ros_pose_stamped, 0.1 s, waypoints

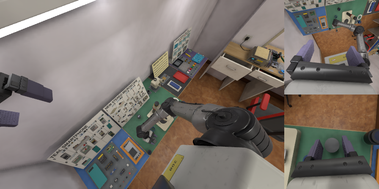R 146 -135 39, -69 -21 -69, -29 96 0, 56. L 460 83 753, -16 -22 -96, -26 -93 26, 94. Base. Camera 203 -47 971, 31 -34 -89, -74 -68 0
right_pose: {position: {x: 0.1463, y: -0.1355, z: 0.0392}, orientation: {x: 0.134, y: -0.910, z: 0.058, w: 0.389}}
right_gripper: {position: 0.0564}
left_pose: {position: {x: 0.4598, y: 0.0834, z: 0.7530}, orientation: {x: 0.980, y: -0.142, z: -0.066, w: 0.124}}
left_gripper: {position: 0.0940}
base: {forward: 0.0000, left: 0.0000, turn_left: 0.000}

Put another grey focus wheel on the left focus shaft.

right_pose: {position: {x: 0.1384, y: -0.1376, z: 0.0315}, orientation: {x: 0.134, y: -0.910, z: 0.057, w: 0.388}}
left_pose: {position: {x: 0.4597, y: 0.0833, z: 0.7525}, orientation: {x: 0.980, y: -0.138, z: -0.067, w: 0.123}}
base: {forward: -0.0003, left: 0.0000, turn_left: 0.000}
